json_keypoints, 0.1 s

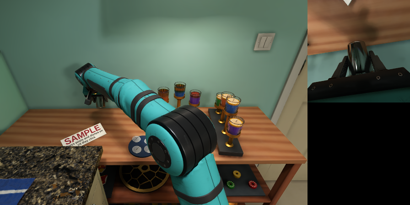R 881 479 128, 51 0 -86, -1 100 0, 57. Base. Camera 46 242 609, 85 -5 -53, -8 -100 -2
{"arm": {"points": [820.0, 479.0, 231.2, 881.5, 440.8, 128.1, 880.8, 517.5, 127.8]}, "base": [0.0, 0.0, 0.000]}

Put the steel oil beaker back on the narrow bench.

{"arm": {"points": [826.8, 540.3, 203.7, 905.9, 506.2, 112.7, 904.6, 577.7, 112.9]}}
